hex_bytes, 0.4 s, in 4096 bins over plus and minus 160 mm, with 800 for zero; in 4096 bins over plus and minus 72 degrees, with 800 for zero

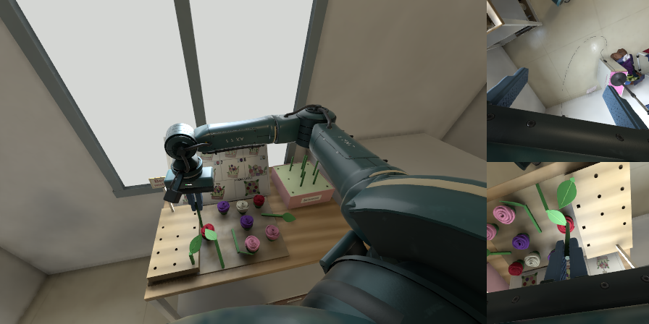R -131 390 312, -1 100 0, -99 -1 -12, 7. L -413 235 -89, 1 100 0, -44 1 -90, 110. Base. Head -36 37. Camera 594, 0 60 80, 100 0 0

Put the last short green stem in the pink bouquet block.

59B3ED7C97FE801989FFF800800800800800800000800800800800800
